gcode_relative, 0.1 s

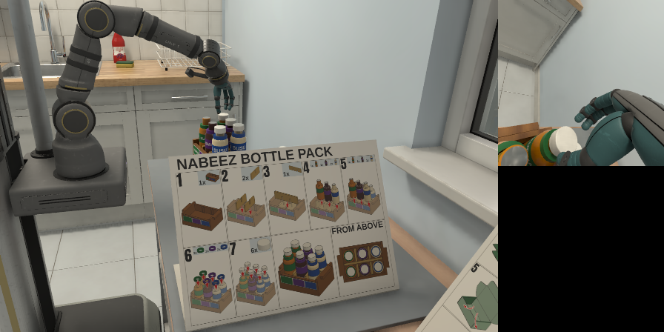R 499 137 193, -1 0 -100, 66 75 -1, 42, tips 13 12 104, 18 67 105, 3 66 105. Base. Camera 240 -1138 540, 25 89 -39, 97 -26 2

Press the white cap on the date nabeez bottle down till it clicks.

G4 P0
